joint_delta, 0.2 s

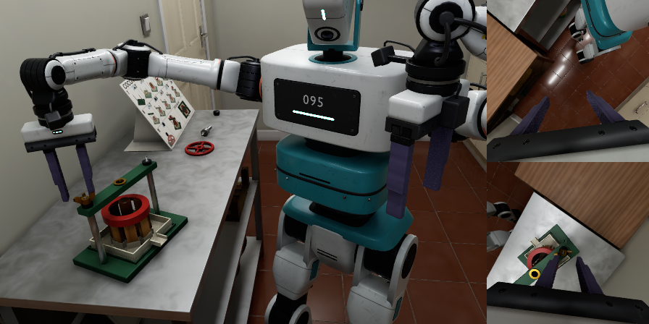R joints 112 51 -102 78 102 -98 -30, 524 -358 210, 1 0 -100, 83 -56 1, 42. L joints 120 64 -77 123 125 -114 -32, 295 265 303, 0 0 -100, -98 18 0, 94. Torso joints 383. Base. Camera 837 409 641, -66 -59 -46, -64 77 -7

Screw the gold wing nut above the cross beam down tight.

R491449500468511504433501 L499501500500499500498500 B500500500
